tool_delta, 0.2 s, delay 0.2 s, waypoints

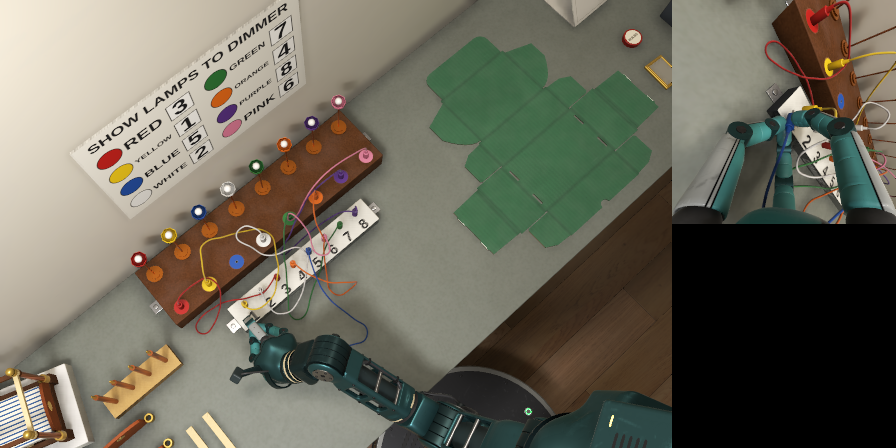R -165 1392 213, -50 65 57, 44 -38 81, 4, tips 0 -5 151, 16 9 151, -6 3 151. Base. Camera 2211, 0 96 30, 100 0 0

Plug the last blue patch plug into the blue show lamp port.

R525516480500501500514t500521486i473485481m526485478 B500500500
